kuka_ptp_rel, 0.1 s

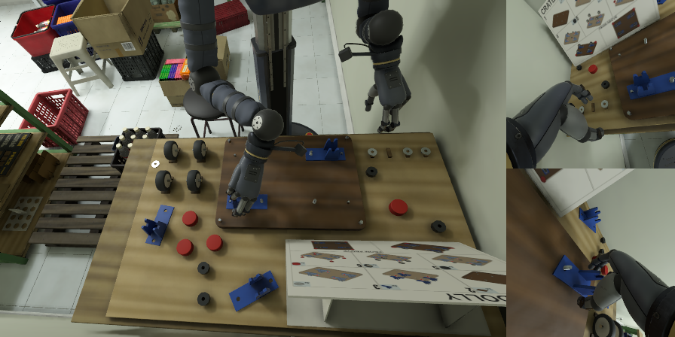R joints 10 13 -22 101 -28 -89 31, 502 -279 909, -12 -43 -89, 93 -35 4, 63, tips 15 7 125, 21 85 126, 4 86 125, -9 33 67, -19 34 61. L joints -3 12 -23 131 -7 -92 26, 408 139 973, -2 1 -100, -100 -2 2, 63, tips 15 -8 124, 21 -85 125, 4 -86 125, -9 -33 67, -20 -34 61. Torso joints 840. Camera 801 -253 1548, -51 4 -86, 25 96 -11

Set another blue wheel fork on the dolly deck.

R: PTP_REL {A1 0.61, A2 0.01, A3 0.33, A4 2.10, A5 0.30, A6 -2.13, A7 -1.61}
R: GRIP(62.7)
L: GRIP(62.9)
